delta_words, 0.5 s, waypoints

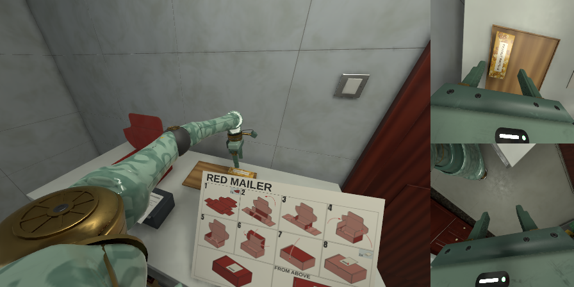R 394 253 -135, 0 100 -1, 76 1 65, 58. L 118 436 588, 19 98 -8, -37 0 -93, 71. Base. Head 50 30. Camera 1331, 0 50 87, 100 0 0

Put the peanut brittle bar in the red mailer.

R away 1 tipaway 0 L away 1 B498502484
